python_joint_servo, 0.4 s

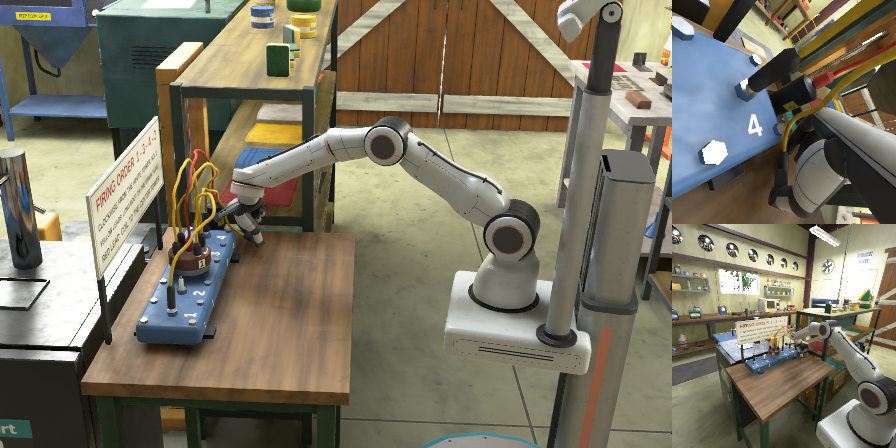R joints 8 54 65 -67 60 46, 785 -240 15, -24 -25 -94, 68 -73 2, 16, tips 24 40 155, 24 93 157, 9 62 106, -14 57 94, -30 55 85. Torso joints 529. Base. Camera 121 1640 1007, 20 -88 -43, -97 -23 2
arm.servo_j([0.134, 0.946, 1.139, -1.167, 1.051, 0.811])
arm.gripper.move(0.016)
arm.move_thumb(0.024, 0.040, 0.155)
arm.move_index(0.024, 0.093, 0.157)
arm.move_middle(0.009, 0.062, 0.106)
arm.move_ring(-0.014, 0.057, 0.094)
arm.move_little(-0.030, 0.055, 0.085)
torso.move(0.529)
base.move(0.000, 0.000, 0.000)

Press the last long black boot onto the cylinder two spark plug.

arm.servo_j([0.136, 0.942, 1.149, -1.169, 1.043, 0.819])
arm.gripper.move(0.009)
arm.move_thumb(0.024, 0.045, 0.155)
arm.move_index(0.025, 0.087, 0.157)
arm.move_middle(0.008, 0.062, 0.106)
arm.move_little(-0.030, 0.056, 0.084)
